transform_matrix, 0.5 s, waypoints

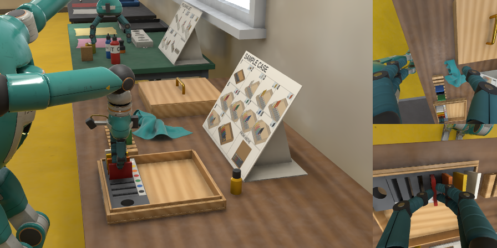R 454 -306 79, -6 13 -99, -19 97 14, 3, tips 0 -11 145, 12 9 146, -12 10 146. L 366 298 276, 1 0 -100, 100 0 1, 110, tips 0 64 146, 12 -63 146, -12 -63 146. Base. Camera 610 -1465 638, 1 93 -36, 100 -1 0
right matrix: -0.980 -0.189 -0.063 0.454 -0.196 0.972 0.130 -0.306 0.037 0.139 -0.990 0.079; gripper: 0.003; thumb: 0.000 -0.011 0.145; index: 0.012 0.009 0.146; middle: -0.012 0.010 0.146
left matrix: 0.004 1.000 0.006 0.366 1.000 -0.004 -0.004 0.298 -0.004 0.006 -1.000 0.276; gripper: 0.110; thumb: 0.000 0.064 0.146; index: 0.012 -0.063 0.146; middle: -0.012 -0.063 0.146
base: 0.000 0.000 0.000

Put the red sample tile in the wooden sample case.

right matrix: -0.980 -0.189 -0.063 0.454 -0.196 0.972 0.130 -0.305 0.036 0.140 -0.990 0.075; gripper: 0.010; thumb: 0.000 -0.014 0.145; index: 0.012 0.013 0.147; middle: -0.012 0.014 0.146
left matrix: 0.005 1.000 0.007 0.365 1.000 -0.005 -0.004 0.298 -0.004 0.007 -1.000 0.277; thumb: 0.000 0.064 0.145
